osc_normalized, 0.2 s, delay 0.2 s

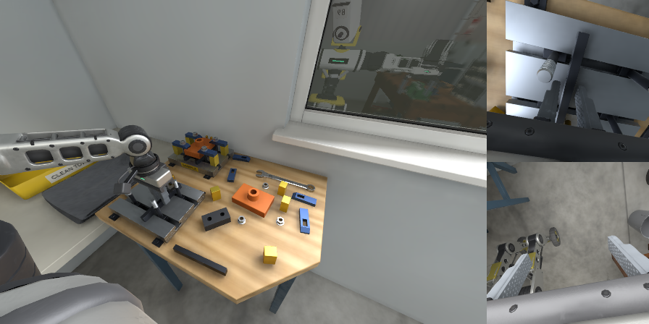R 269 -419 206, 0 0 -100, -7 -100 0, 110. L 309 412 53, 0 0 -100, -1 100 0, 23. Base. Camera 118 37 457, 71 34 -61, 43 -90 0

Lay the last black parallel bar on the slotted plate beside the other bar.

[0.000, 0.000, 0.000, 0.000, 0.000, 0.000, -1.00, -0.035, -0.089, 0.178, 0.032, 0.004, 0.182, 0.57, 0.000, 0.000, 0.000]
